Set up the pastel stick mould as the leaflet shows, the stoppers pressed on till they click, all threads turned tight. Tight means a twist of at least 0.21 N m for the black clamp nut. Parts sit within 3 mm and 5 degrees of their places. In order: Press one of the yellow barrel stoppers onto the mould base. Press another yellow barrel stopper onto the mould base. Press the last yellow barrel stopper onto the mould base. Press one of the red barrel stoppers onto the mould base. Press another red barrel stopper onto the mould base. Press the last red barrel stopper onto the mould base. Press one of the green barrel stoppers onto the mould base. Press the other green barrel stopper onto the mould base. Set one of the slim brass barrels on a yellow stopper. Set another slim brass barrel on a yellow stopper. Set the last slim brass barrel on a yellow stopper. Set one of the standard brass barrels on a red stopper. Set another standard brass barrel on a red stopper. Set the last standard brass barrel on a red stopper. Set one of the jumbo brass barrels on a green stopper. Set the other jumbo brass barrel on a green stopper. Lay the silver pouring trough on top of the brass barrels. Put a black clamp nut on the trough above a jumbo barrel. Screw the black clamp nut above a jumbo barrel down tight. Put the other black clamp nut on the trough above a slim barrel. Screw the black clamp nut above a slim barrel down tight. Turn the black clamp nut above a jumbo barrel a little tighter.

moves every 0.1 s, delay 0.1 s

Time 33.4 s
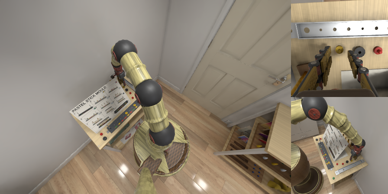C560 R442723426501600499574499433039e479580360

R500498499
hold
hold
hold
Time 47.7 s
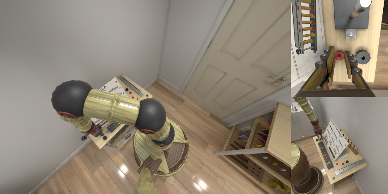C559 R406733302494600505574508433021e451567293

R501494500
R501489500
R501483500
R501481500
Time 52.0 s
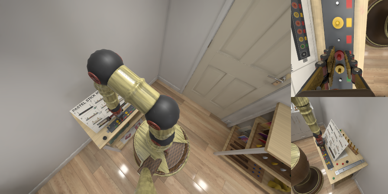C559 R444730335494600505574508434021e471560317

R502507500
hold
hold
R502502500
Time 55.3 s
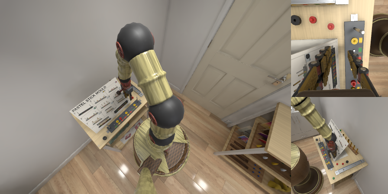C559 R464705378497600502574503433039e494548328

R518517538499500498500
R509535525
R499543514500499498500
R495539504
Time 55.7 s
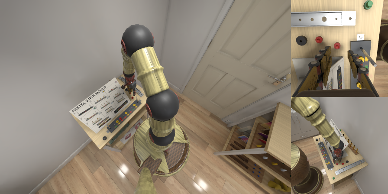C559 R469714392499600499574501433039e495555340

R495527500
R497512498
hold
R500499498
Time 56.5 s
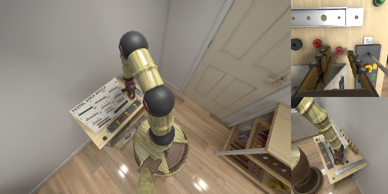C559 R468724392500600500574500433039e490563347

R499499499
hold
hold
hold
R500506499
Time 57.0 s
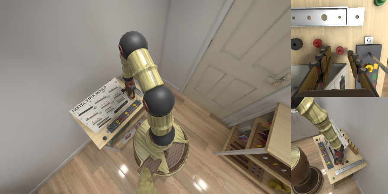C559 R468724392500600500574500433039e490563347

R500515498
R500520498
R500517499
R501509499
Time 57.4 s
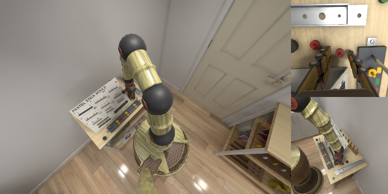C559 R467731392500600500574500433039e489567350

R501503499
hold
R500498499500500500461
hold
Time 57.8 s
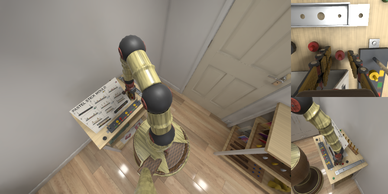C559 R467733392500600500574500433039e488569351

hold
hold
hold
hold
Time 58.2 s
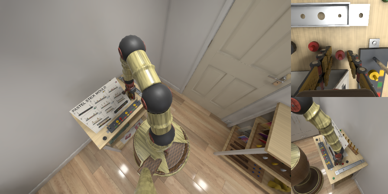C559 R467733392500600500574500433033e488569351

hold
hold
hold
hold
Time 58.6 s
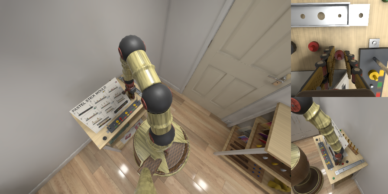C559 R467733392500600500574500433021e488569351

hold
R501494499
R501489499
R500483499
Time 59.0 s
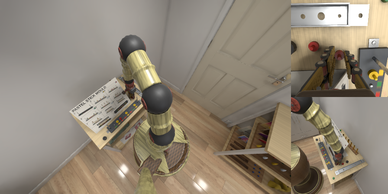C559 R468732392500600500574500433021e488569351

R500481498
R500486499
hold
hold
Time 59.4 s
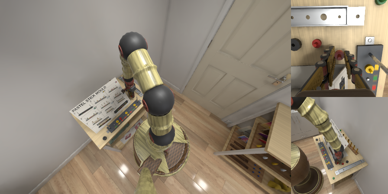C559 R467726392500600500574500433021e490565348

hold
R504486496500499500500
R507472491
R504459483500498500500
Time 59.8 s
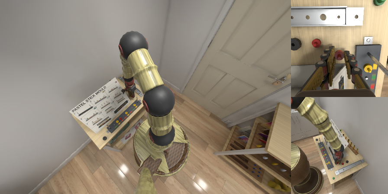C560 R469723391500600500575500434021e491564346

R498458474500497500500
R485472464
R475491455
R472505449499501499500
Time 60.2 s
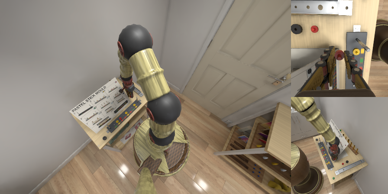C559 R465710380500600501577501436021e493552335

R475509447499502500500
R479511445
R480513445499502501500
R482519448
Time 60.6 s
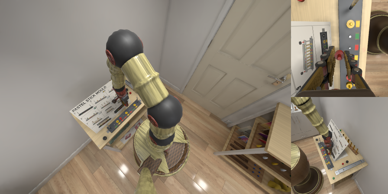C559 R455714359501600501575500434021e486551325

R485525454
R491527468
R497524481
R501515492
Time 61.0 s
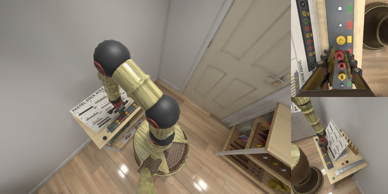C559 R450724344501600500575500433021e477556321

hold
hold
hold
hold
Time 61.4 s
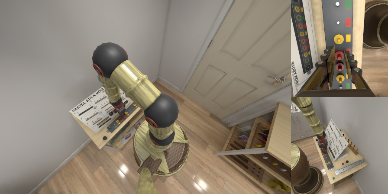C559 R450727342500600500575500433021e474558322

hold
R501501500
R501502500
R501504500
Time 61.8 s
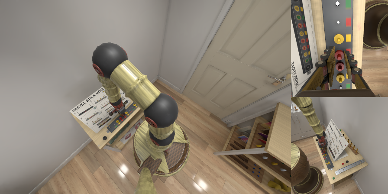C559 R450728342500600500575500433021e474559322

R501504500
R502503500
hold
hold
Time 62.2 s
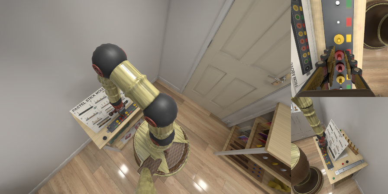C559 R449728342500600500575500433021e473560323

R502500500
R502497500
hold
R502498500
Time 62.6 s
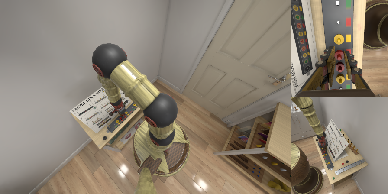C559 R450728342500600500575500433021e474559323

R502501500
R501503500
R501502500
hold
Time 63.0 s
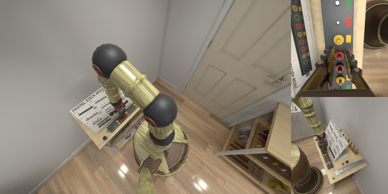C559 R450729342500600500575500433021e473560323

hold
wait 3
R502498500
R503498500
hold
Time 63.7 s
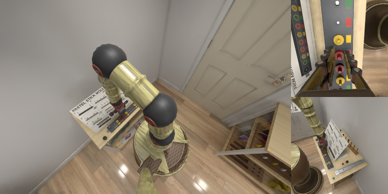C559 R450729342500600500575500433021e473560323

hold
R502501500
R502503500
R502504500
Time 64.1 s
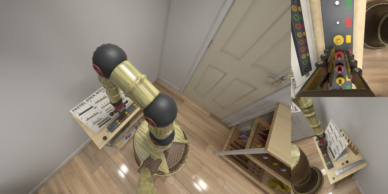C559 R450729342500600500575500433021e473560324

R502505500
R502506500
hold
hold
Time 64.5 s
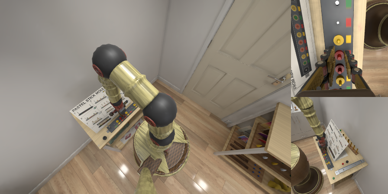C559 R449730343500600500575500433021e472561324

R502502500
R503498500
R503496500
R503495500
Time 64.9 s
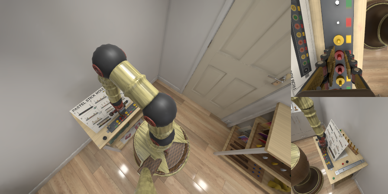C559 R450730342500600499575499433021e473561324

hold
hold
R502496500
R502497500501500500515
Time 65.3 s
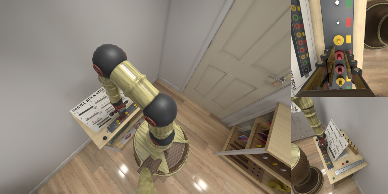C559 R450730342500600500575500433021e474560323

Re492497507
Re493497507
hold
hold
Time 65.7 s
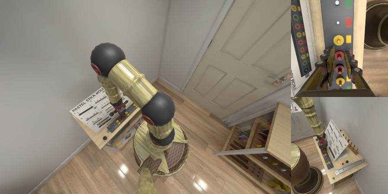C559 R450730342500600500575500433024e472560324

hold
hold
hold
R501497501
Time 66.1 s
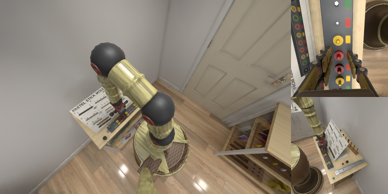C559 R450729342500600500575500433036e472560324

R503488503
R505478508500499500503
R509470520500497500500
R514468532499496500500
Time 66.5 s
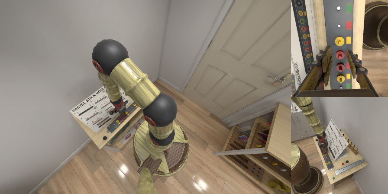C559 R451724344500600501575500434036e475556323

R516470542499496500500
R517475546500496500500
R517478548500495500500
R518479548501495499500
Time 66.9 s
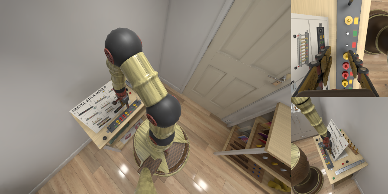C559 R457713361499600500579500439039e485550325

R519480548501495499500
R520482548501495499500
R522490548500495499500
R522500547500495499500
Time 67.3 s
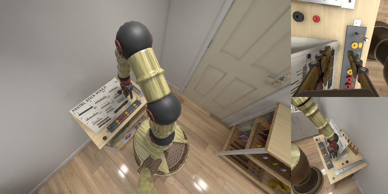C559 R465705381499600500583500445039e493548331

R511515543501495500500
R498527539501495500500
R485535534501495499500
R480535529501495499500
